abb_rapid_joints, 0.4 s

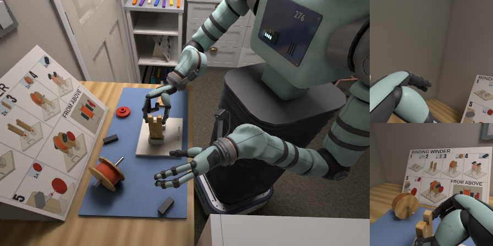R joints 33 21 -46 116 23 -87 129, 467 24 122, 30 66 -68, 92 -38 4, 22, tips 12 15 104, 13 62 106, 5 38 53. L joints -1 13 -14 126 -24 -46 110, 485 203 169, 85 -40 -34, -52 -74 -43, 81, tips 13 10 103, 18 -89 104, 3 -89 105. Torso joints 310. Base. Camera 540 411 548, -26 -61 -75, -93 36 4
T_ROB_R: MoveAbsJ [33.1,20.6,-46.4,116.4,23.1,-86.9,128.7], vmax, fine, tool0;
T_ROB_R: g_MoveTo 22.2;
T_ROB_R: Set_thumb [12.3,15.3,104.3];
T_ROB_R: Set_index [12.5,62.4,105.5];
T_ROB_R: Set_middle [5.1,37.9,53.4];
T_ROB_L: MoveAbsJ [-1.0,12.9,-14.4,125.8,-23.8,-45.7,110.2], vmax, fine, tool0;
T_ROB_L: g_MoveTo 80.6;
T_ROB_L: Set_thumb [12.7,10.3,103.3];
T_ROB_L: Set_index [17.8,-89.0,104.3];
T_ROB_L: Set_middle [3.4,-89.5,105.3];
Set_torso [309.6];
Set_base [0.0,0.0,0.0];

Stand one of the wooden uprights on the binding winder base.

T_ROB_R: MoveAbsJ [32.8,20.8,-46.7,116.0,22.4,-86.0,128.6], vmax, fine, tool0;
T_ROB_R: g_MoveTo 7.2;
T_ROB_R: Set_thumb [13.0,22.9,103.2];
T_ROB_R: Set_index [13.7,54.3,104.3];
T_ROB_R: Set_middle [5.1,37.9,53.5];
Set_base [0.0,-0.1,0.0];
